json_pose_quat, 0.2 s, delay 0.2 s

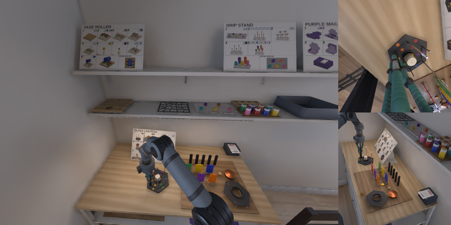R 533 347 88, 0 0 -100, 98 18 0, 13. Base. Camera 31 173 919, 88 5 -47, 5 -100 0
{"arm": {"position": [0.533, 0.347, 0.088], "rotation": [0.002, -0.638, -0.770, -0.001], "gripper": 0.013}, "base": [0.000, 0.000, 0.000]}

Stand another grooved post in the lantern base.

{"arm": {"gripper": 0.024}}
